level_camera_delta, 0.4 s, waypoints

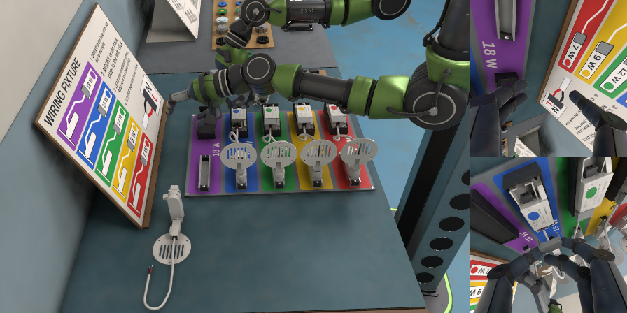R -18 661 903, 8 76 -64, 96 -23 -14, 12, tips 0 -16 145, 12 26 147, -12 -1 139. L -141 636 826, -56 78 28, -83 -51 -22, 64, tips 0 41 146, 12 -40 147, -12 -40 147. Base. Camera 764, -2 69 73, 100 3 0

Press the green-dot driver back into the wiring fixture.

R495528475500499499488t500521491i500465485m500500500 L467490410536510521501i500500500m500500500
